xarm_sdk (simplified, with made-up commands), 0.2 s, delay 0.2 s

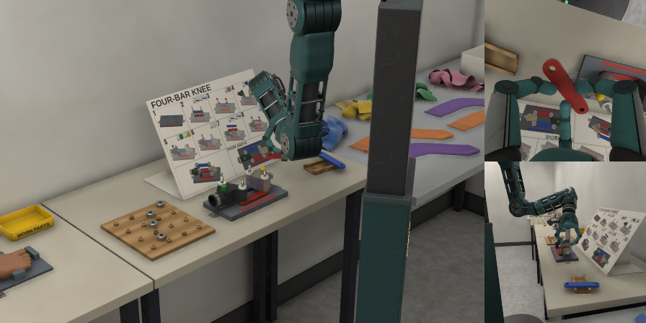R 198 -299 97, 0 0 -100, 76 64 -1, 30, tips 0 -24 135, 22 13 136, -19 11 135. Base. Camera -185 1736 1052, 22 -88 -42, -97 -24 -1
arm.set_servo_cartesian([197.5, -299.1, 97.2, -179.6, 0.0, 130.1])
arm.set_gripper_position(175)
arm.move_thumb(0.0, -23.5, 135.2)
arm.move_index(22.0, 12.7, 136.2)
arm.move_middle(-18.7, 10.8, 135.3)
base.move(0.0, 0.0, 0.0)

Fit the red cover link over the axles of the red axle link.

arm.set_servo_cartesian([242.6, -218.4, 118.0, -179.9, 0.0, 162.6])
arm.set_gripper_position(89)
arm.move_thumb(0.0, -22.0, 134.5)
arm.move_index(14.0, 8.7, 132.6)
arm.move_middle(-13.8, 8.0, 132.3)
base.move(0.1, 0.0, 0.0)
